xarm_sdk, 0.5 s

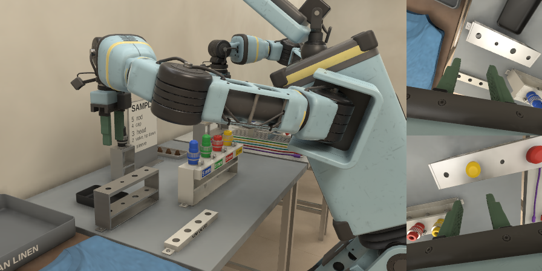R 480 -318 237, -1 1 -100, -15 -99 -1, 40. L 556 307 246, 0 0 -100, 1 -100 0, 44. Base. Camera 42 1107 501, 32 -91 -26, -94 -33 2
right.set_servo_cartesian([479.5, -318.3, 237.3, -179.4, 0.4, -8.7])
right.set_gripper_position(306)
left.set_servo_cartesian([556.5, 306.9, 245.9, -179.9, 0.1, 0.5])
left.set_gripper_position(341)
base.move(0.0, 0.0, 0.0)

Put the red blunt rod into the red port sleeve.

right.set_servo_cartesian([501.1, -425.2, 238.6, -179.7, 0.3, -8.8])
right.set_gripper_position(310)
left.set_servo_cartesian([556.5, 307.0, 246.3, -179.9, 0.1, 0.5])
base.move(-0.1, -0.1, 0.0)
